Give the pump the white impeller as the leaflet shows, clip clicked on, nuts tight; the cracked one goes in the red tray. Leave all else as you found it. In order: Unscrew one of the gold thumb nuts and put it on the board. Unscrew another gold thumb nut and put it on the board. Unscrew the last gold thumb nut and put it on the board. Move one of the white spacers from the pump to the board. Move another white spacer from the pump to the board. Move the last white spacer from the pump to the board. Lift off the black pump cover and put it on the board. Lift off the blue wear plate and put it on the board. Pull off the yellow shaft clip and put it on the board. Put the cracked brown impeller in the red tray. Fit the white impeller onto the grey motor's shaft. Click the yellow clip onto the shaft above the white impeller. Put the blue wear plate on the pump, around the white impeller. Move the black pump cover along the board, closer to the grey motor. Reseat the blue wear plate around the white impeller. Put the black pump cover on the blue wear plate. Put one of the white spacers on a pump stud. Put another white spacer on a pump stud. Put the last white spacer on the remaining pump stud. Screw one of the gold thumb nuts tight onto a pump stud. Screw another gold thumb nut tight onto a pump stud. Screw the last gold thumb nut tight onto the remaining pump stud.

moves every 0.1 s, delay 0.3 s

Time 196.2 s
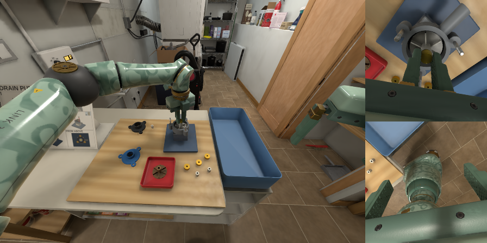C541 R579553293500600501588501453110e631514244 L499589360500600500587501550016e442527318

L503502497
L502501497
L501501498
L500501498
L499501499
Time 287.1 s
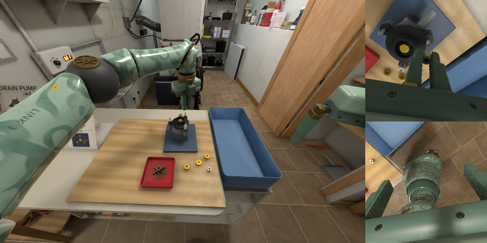C541 R579553293500600500588501453110e631514244 L505577368500600499586500551012e457524315

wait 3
L499500500
L499503500
L500505500
L500505501
L500505501
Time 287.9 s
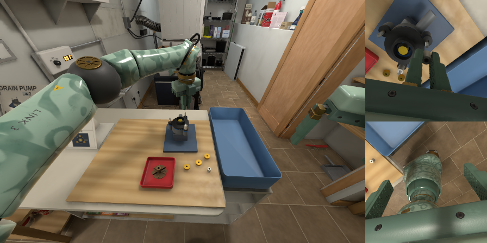C541 R579553293500600500588501453110e631514244 L505577369500600500586500551012e456524315

L499506500
L499506500
L500505500
L500505499
L500505499
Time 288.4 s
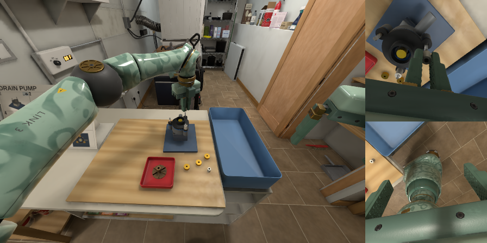C541 R579553293500600500588501453110e631514244 L505580369500600500586500551012e457526316

L500505500
L500505500
L500505499
L500505499
L500505499
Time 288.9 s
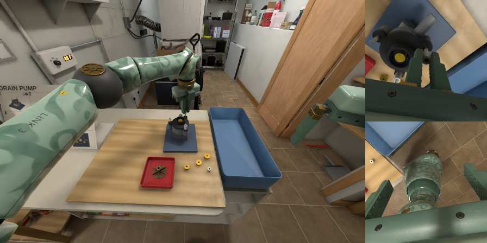C541 R579553293500600500588501453110e631514244 L505584369500600500586500551012e457527316

L500505499
L500505500
L499505500
L499506499
L500506499
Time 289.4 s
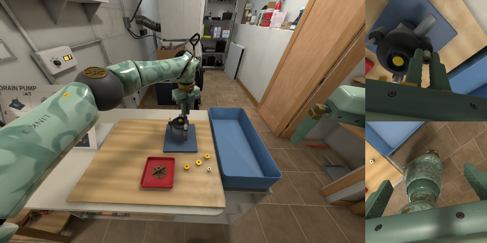C541 R579553293500600500588501453110e631514244 L505587369500600500586500551012e456529316

L500505499
L500503500
hold
hold
hold
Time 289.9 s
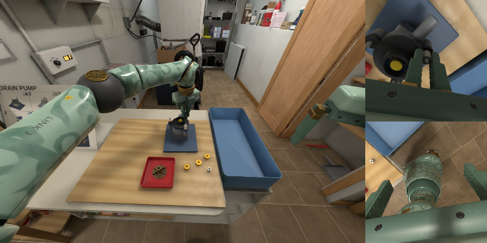C541 R579553293500600500588501453110e631514244 L505590369500600500586500551012e456531317

L500500500
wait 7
L500499500500500500511
hold
L500498499
L499490499
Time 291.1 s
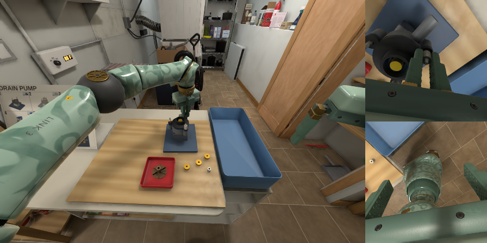C541 R579553293500600501588501453110e631514244 L505590369500600500586500551017e456531317

L500481498
L503472492
L508468482
L515478463
L522492447
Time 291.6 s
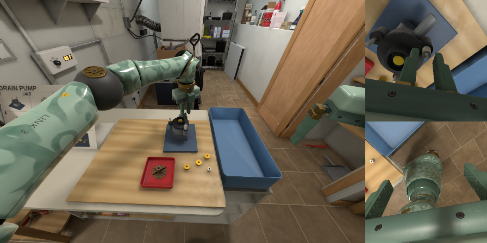C541 R579553293500600500588501453110e631514244 L506583368500600500586500551023e456526316

L526500439
L527500438499501499500
L526501437
L525505438
L524519444
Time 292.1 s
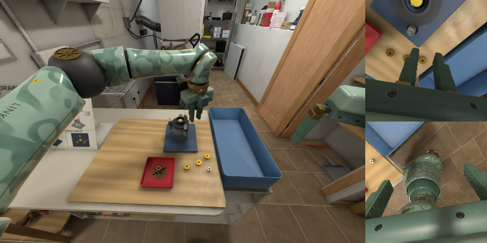C541 R579553293500600500588501453110e631514244 L515577345500600501586500551023e450520316

L521534451
L513545467
L506547482
L502541493
L501531497
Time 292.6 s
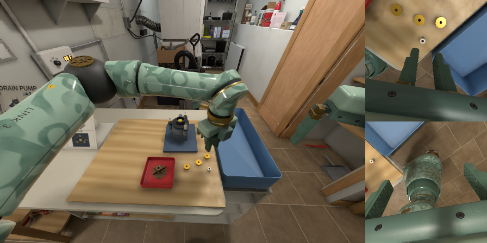C541 R579553293500600500588501453110e631514244 L527590316499600501586500551023e456527316

L500519499
L500511500
L499505500
hold
hold
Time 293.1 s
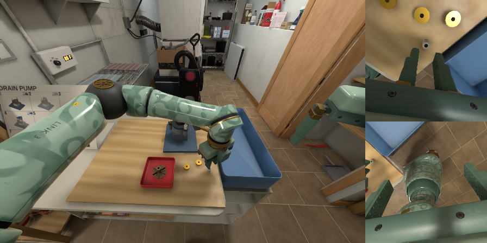C541 R579553293500600500588501453110e631514244 L528604314499600500586501551023e458535317

hold
L500508500
L500517500
L500522499
L500521499
L500517499
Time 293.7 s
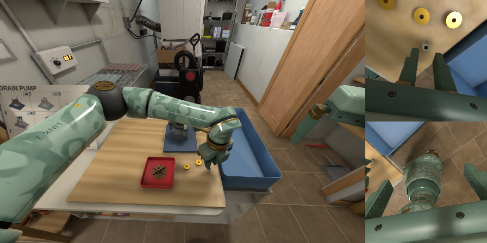C541 R579553293500600501588501453110e631514244 L528608315500600500586500551023e458539317

L500510500
L500505499
hold
hold
L499499500500500500486
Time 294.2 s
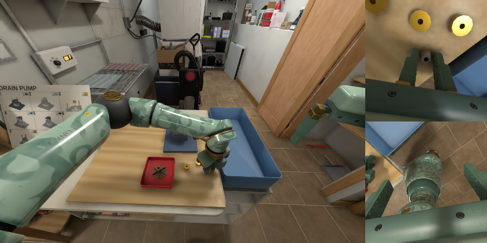C541 R579553293500600500588501453110e631514244 L528616314500600500586500551023e459543316

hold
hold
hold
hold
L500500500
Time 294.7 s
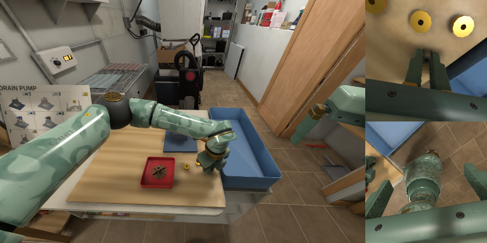C541 R579553293500600501588501453110e631514244 L528617315500600500586500551012e459543316

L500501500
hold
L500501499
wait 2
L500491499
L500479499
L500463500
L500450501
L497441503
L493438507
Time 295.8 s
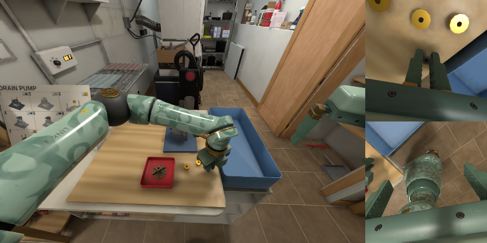C541 R579553293500600500588501453110e631514244 L528611314500600500586500551012e458541317

L482446519
L471457532
L462475541
L457489547
L455497549
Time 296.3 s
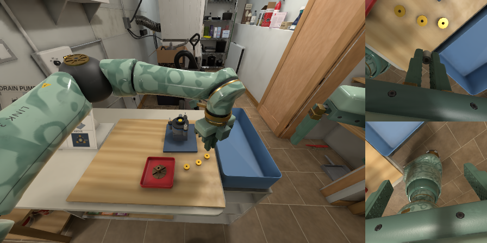C541 R579553293499600501588501453110e631514244 L523582320500600500586500550012e453523316

L455499548
L458500544
L463500540
L471499531
L479499522501500501500
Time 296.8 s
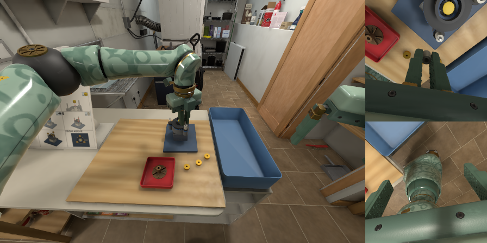C541 R579553293500600501588501453110e631514244 L499577347501600499586500550012e434519315

L487499514
L492500509
L496500504
hold
hold
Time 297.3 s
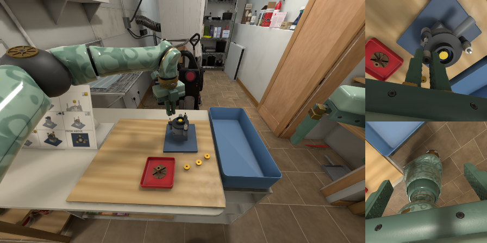C541 R579553293500600501588501453110e631514244 L489577358500600499586500550012e431519315

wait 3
L499502500
L499504500
L499505500
L499505500
L499505500
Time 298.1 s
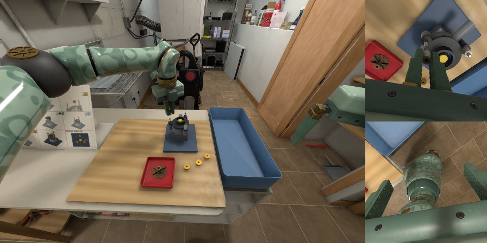C541 R579553293500600500588501453110e631514244 L488578359500600500586500550012e431520315

L499506500
L499506500
L499505499
L500505499
L500505500
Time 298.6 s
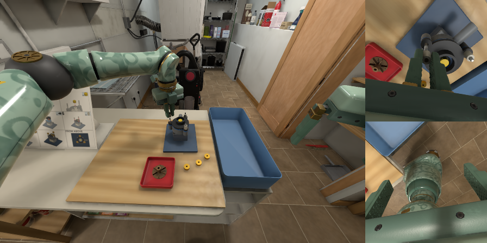C541 R579553293500600500588501453110e631514244 L488581359500600500586500550012e430522316

L500505500
L500505499
L500505499
L500505499
L500506500
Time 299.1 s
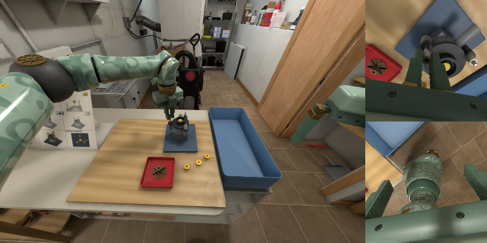C541 R579553293500600500588501453110e631514244 L487584359500600500586500550012e430523316

L500506500
L500505499
L500505499
L500505499
L500505499
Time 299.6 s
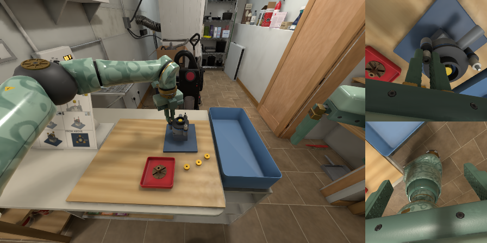C541 R579553293500600500588501453110e631514244 L488587359500600500586500550012e430525316

L500505499
hold
hold
hold
L500500500
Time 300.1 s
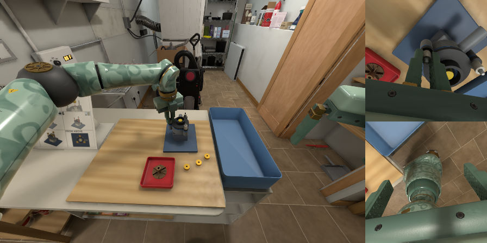C541 R579553293500600500588501453110e631514244 L488590359500600500586500550012e430527317

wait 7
L500500500500500500511
hold
hold
L500499499
L500498499
L499492499
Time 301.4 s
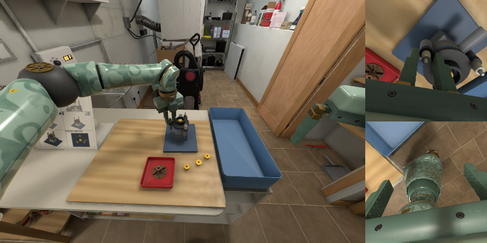C541 R579553293500600500588501453110e631514244 L488590359500600500586500550023e430527317

L499485499500500500511
L503475497500501500500
L510467494501503500500
L525474483500507500500
L545484470500512499500
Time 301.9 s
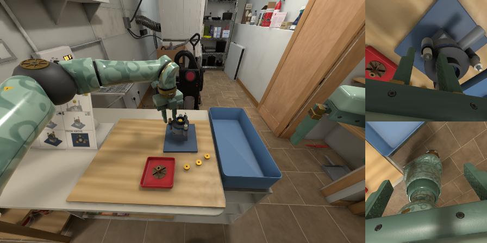C541 R579552293500600500588501453110e631514244 L488584359500600500587500550033e430523316

L551496464500513499500
L551500464500513499500
L549504465500514500500
L549509465500515500500
L543522469499515499500
